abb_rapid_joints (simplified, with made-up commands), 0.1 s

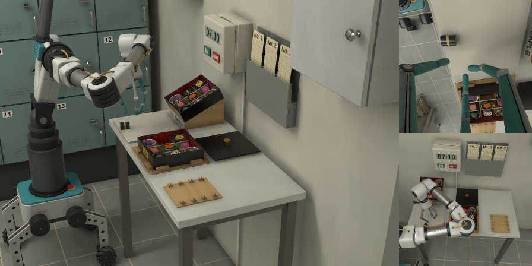R joints 101 83 -71 133 -84 109 -90, 355 -335 102, 0 -15 -99, 77 -63 9, 36, tips 0 -47 199, 11 7 200, -11 7 200. Torso joints 186. Base. Camera -275 -2468 1047, 36 83 -43, 92 -40 0
MoveAbsJ [101.0,82.9,-70.7,133.2,-84.0,109.5,-90.4], v10, fine, tool0;
g_MoveTo 35.9;
Set_thumb [0.0,-46.9,199.3];
Set_index [11.3,6.6,199.9];
Set_middle [-11.3,6.6,199.8];
Set_torso [185.7];
Set_base [0.0,0.0,0.0];

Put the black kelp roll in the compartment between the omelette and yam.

MoveAbsJ [102.4,77.1,-71.5,136.0,-82.5,110.0,-102.4], v300, fine, tool0;
g_MoveTo 36.2;
Set_thumb [0.0,-47.2,199.6];
Set_index [10.5,5.9,199.1];
Set_middle [-11.0,6.9,199.6];
